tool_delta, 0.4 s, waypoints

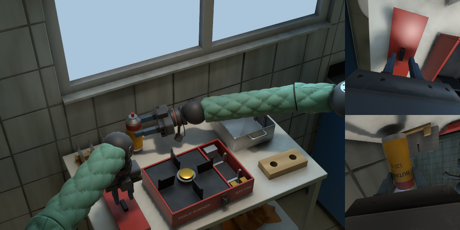R -135 1066 1203, -96 14 -23, 23 0 -97, 51. L -161 1103 930, 0 100 0, 90 0 44, 34. Camera 1985, -1 64 77, 100 1 0

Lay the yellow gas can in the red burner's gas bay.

R453535457479518473490 L499500499500500500500
